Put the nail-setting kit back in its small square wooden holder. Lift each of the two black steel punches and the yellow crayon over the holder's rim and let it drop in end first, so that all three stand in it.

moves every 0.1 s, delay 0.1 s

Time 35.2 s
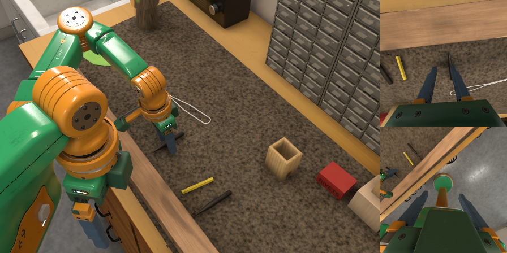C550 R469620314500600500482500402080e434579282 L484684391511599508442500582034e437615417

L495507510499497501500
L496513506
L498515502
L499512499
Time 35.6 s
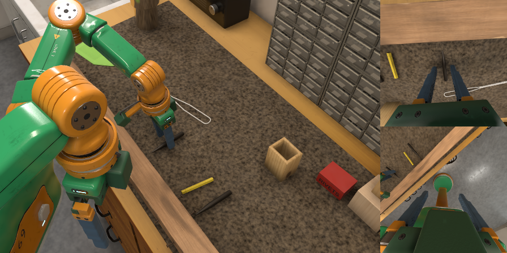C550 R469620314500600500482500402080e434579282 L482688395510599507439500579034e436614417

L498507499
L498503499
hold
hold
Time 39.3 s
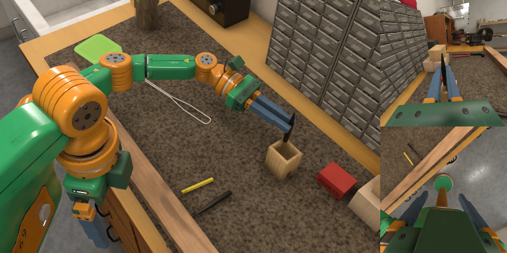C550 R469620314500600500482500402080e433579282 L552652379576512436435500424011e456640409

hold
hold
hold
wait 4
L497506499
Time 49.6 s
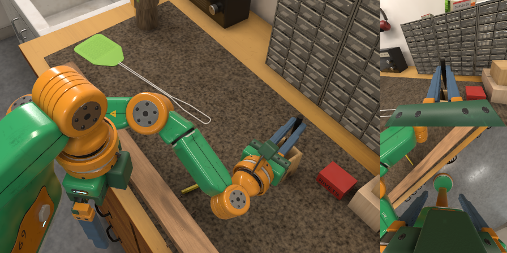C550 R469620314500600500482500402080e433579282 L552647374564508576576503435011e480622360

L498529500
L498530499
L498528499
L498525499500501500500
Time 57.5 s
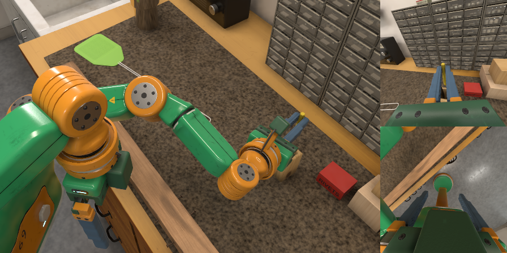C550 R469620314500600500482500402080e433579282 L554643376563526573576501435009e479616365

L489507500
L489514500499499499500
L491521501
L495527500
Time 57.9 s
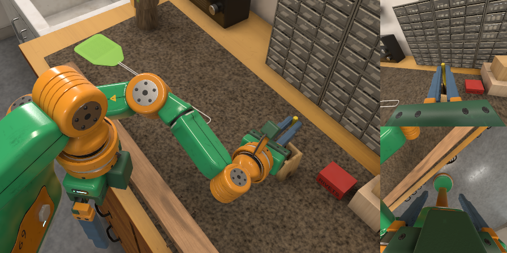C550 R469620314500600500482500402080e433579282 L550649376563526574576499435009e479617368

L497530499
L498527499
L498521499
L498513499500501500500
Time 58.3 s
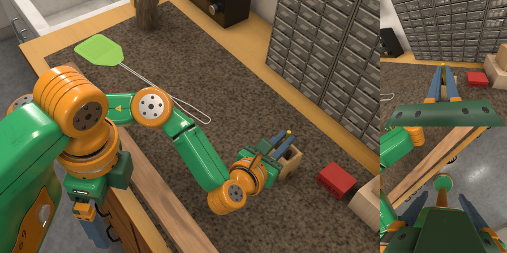C550 R469620314500600500482500402080e433579282 L550661377562526574577499436009e480624366

L498506499500501500517
L498502499
hold
hold
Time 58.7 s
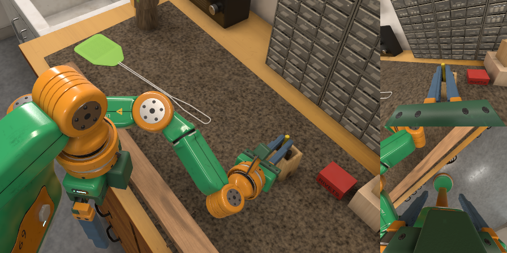C550 R469620314500600500482500402080e433579282 L550663376563526573576499435009e480625366

hold
hold
hold
hold
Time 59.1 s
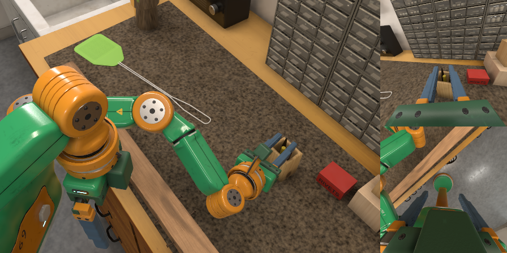C550 R469620314500600500482500402080e433579282 L550663376563526573576499435026e480625366

hold
hold
hold
L498490498
L499480496
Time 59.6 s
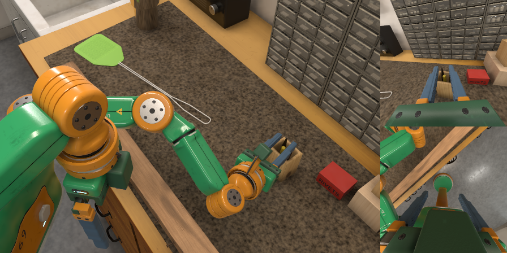C550 R469620314500600500482500402080e433579282 L550662376563526573576499435026e480624366

L500474489
L500472480500500500540
L501475471501500500540
L502481466501500499540
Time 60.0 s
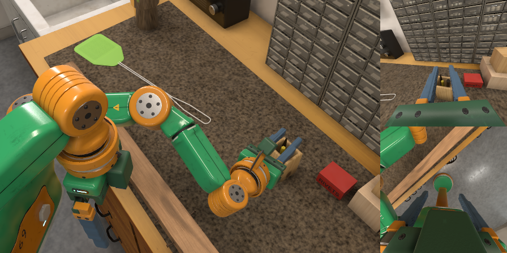C550 R469620314500600499482499402080e433579282 L550651370563527573576500435047e479620360

L502489470501500499522
L501495477
L499498488
hold
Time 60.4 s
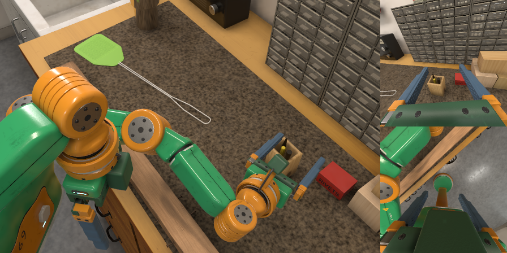C550 R469620314500600500482500402080e433579282 L551648359562526574576500435080e478622350

hold
hold
hold
hold
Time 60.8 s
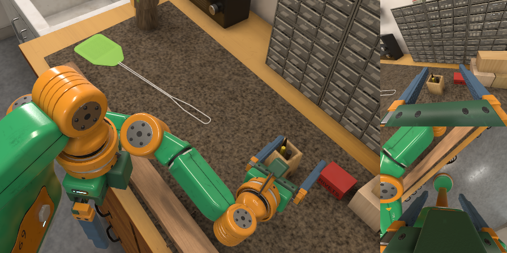C550 R469620314500600500482500402080e433579282 L551647359563526574576500435080e478622350

hold
hold
hold
hold
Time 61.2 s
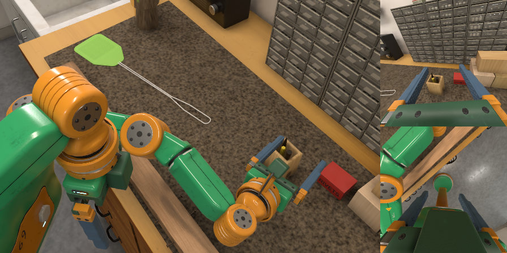C550 R469620314500600500482500402080e433579282 L551647359563526573576500435080e478622350

hold
hold
hold
hold
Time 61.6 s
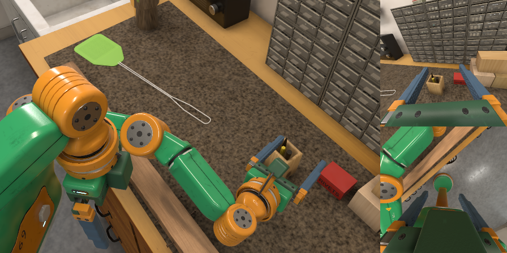C550 R469620314500600500482500402080e433579282 L551647359563526573576500435080e478622350

done
